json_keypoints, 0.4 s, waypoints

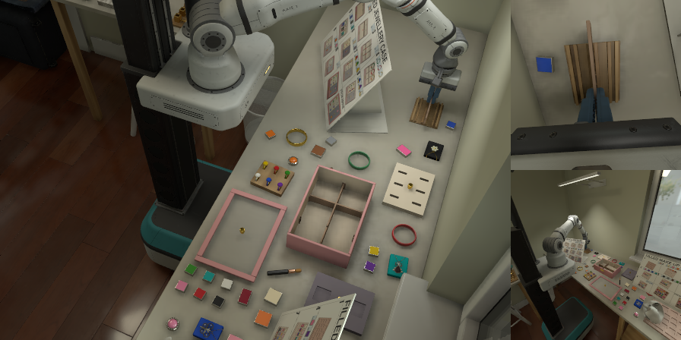R 650 326 54, -1 -1 -100, -100 -2 1, 3. Base. Camera 608 -993 1279, -24 55 -80, 92 39 0
{"arm": {"points": [650.2, 327.2, 173.8, 661.0, 326.6, 53.7, 638.2, 326.2, 53.8]}, "base": [0.0, 0.0, 0.000]}

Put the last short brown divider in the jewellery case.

{"arm": {"points": [655.5, 258.5, 240.4, 664.4, 259.3, 120.4, 644.8, 255.4, 120.6]}, "base": [0.1, 0.0, 0.000]}
